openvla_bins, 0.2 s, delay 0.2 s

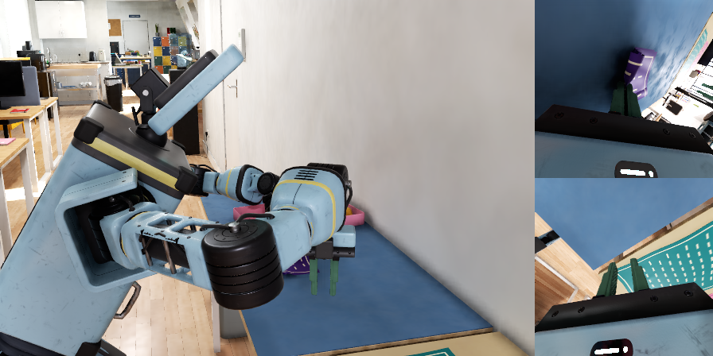R 107 210 999, 1 97 25, 99 2 -12, 24. L 51 202 1432, 17 86 -48, 16 -51 -85, 2. Base. Camera 589, -1 -97 -26

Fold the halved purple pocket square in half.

128 128 128 128 128 128 55 127 120 131 146 127 132 51 128 128 128
